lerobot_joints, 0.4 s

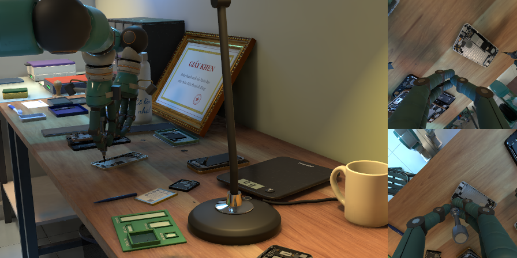R joints 108 60 -80 105 94 -76 16, 498 -115 71, 0 10 -100, 62 78 7, 3, tips 0 -10 145, 12 8 146, -12 12 145. L joints 108 27 -70 46 -81 95 -95, 581 20 57, -28 -12 -95, -70 -65 29, 0, tips 0 4 145, 12 -4 146, -12 -5 146. Torso joints 383. Base. Camera 172 -1256 391, 43 87 -25, 90 -45 -2
{"right_j1.pos": 107.9, "right_j2.pos": 60.4, "right_j3.pos": -80.4, "right_j4.pos": 105.1, "right_j5.pos": 93.7, "right_j6.pos": -76.1, "right_j7.pos": 16.5, "right_grip.pos": 3, "right_thumb_x.pos": 0.0, "right_thumb_y.pos": -10.3, "right_thumb_z.pos": 144.6, "right_index_x.pos": 11.5, "right_index_y.pos": 8.2, "right_index_z.pos": 146.2, "right_middle_x.pos": -11.5, "right_middle_y.pos": 12.0, "right_middle_z.pos": 145.4, "left_j1.pos": 107.7, "left_j2.pos": 26.7, "left_j3.pos": -70.1, "left_j4.pos": 46.5, "left_j5.pos": -80.6, "left_j6.pos": 94.8, "left_j7.pos": -94.9, "left_grip.pos": 0, "left_thumb_x.pos": 0.0, "left_thumb_y.pos": 4.3, "left_thumb_z.pos": 144.6, "left_index_x.pos": 11.5, "left_index_y.pos": -3.9, "left_index_z.pos": 146.2, "left_middle_x.pos": -11.5, "left_middle_y.pos": -5.1, "left_middle_z.pos": 145.9, "t1.pos": 383.0, "forward.pos": 0.0, "left.pos": 0.0, "turn_left.pos": 0.0}

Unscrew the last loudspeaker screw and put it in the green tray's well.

{"right_j1.pos": 108.4, "right_j2.pos": 60.6, "right_j3.pos": -81.0, "right_j4.pos": 107.6, "right_j5.pos": 90.7, "right_j6.pos": -75.4, "right_j7.pos": 47.3, "right_grip.pos": 0, "right_thumb_x.pos": 0.0, "right_thumb_y.pos": 2.8, "right_thumb_z.pos": 138.5, "right_index_x.pos": 11.5, "right_index_y.pos": 3.0, "right_index_z.pos": 144.1, "right_middle_x.pos": -11.5, "right_middle_y.pos": -4.0, "right_middle_z.pos": 138.3, "left_j1.pos": 107.7, "left_j2.pos": 26.8, "left_j3.pos": -70.0, "left_j4.pos": 46.7, "left_j5.pos": -80.6, "left_j6.pos": 94.9, "left_j7.pos": -94.8, "left_grip.pos": 0, "left_thumb_x.pos": 0.0, "left_thumb_y.pos": 2.7, "left_thumb_z.pos": 144.0, "left_index_x.pos": 11.5, "left_index_y.pos": -2.6, "left_index_z.pos": 145.5, "left_middle_x.pos": -11.5, "left_middle_y.pos": -4.1, "left_middle_z.pos": 145.5, "t1.pos": 382.3, "forward.pos": 0.2, "left.pos": 0.0, "turn_left.pos": 0.0}
